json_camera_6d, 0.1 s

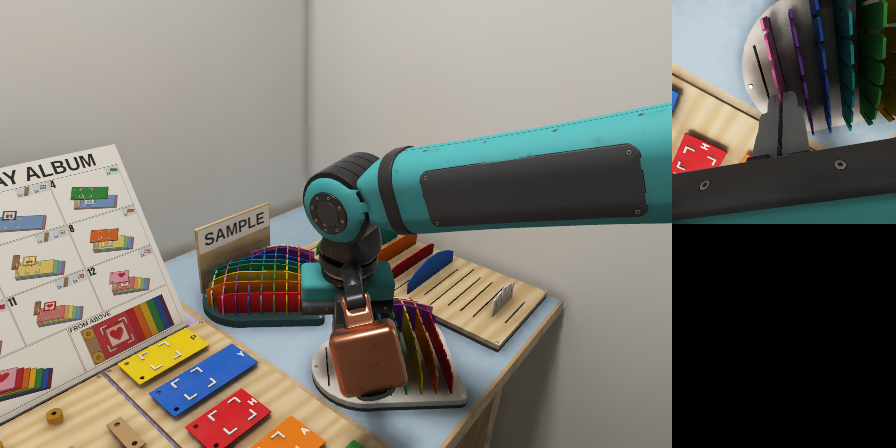R 10 160 665, -3 85 53, 100 -1 8, 1. Base. Camera 482, 3 -90 -44
{"arm": {"position": [0.010, 0.160, 0.665], "rotation": [-0.070, -0.532, 0.844, 0.997, -0.011, 0.076], "gripper": 0.001}, "base": [0.000, 0.000, 0.000]}

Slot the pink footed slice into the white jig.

{"arm": {"position": [0.010, 0.165, 0.669], "rotation": [-0.072, -0.481, 0.874, 0.997, -0.007, 0.078], "gripper": 0.000}, "base": [0.000, 0.000, 0.000]}
